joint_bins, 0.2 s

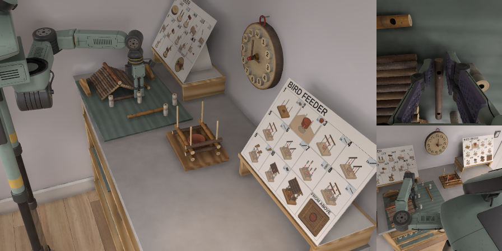R joints -81 96 89 106 84 90 -26, 657 231 33, 0 0 -100, 2 -100 0, 22. Torso joints 603. Base. Camera 233 -1357 982, 32 76 -57, 92 -38 1

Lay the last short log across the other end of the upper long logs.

128 127 129 128 129 127 128 46 128 128 128 128
